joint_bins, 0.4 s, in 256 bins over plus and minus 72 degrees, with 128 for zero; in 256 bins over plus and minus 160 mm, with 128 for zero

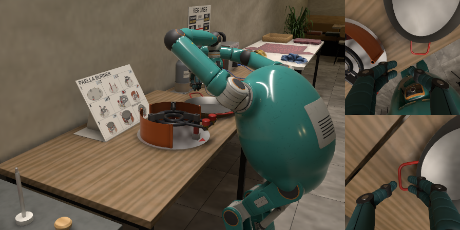R joints 116 57 -70 69 93 -96 -118, 637 -216 88, 1 0 -100, -92 40 -1, 22, tips 0 -20 145, 12 19 147, -12 19 147. L joints 153 48 -88 111 -47 85 -23, 334 1 193, -14 5 -99, -39 -92 1, 22, tips 0 20 145, 12 -19 146, -12 -19 146. Torso joints 351. Base. Camera -632 1361 650, 64 -69 -34, -73 -68 1

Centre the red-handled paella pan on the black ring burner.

128 128 128 128 128 128 128 45 128 128 128 128 128 128 128 128 128 127 123 133 136 123 117 190 45 128 128 128 128 128 128 128 128 128 128 128 128 128
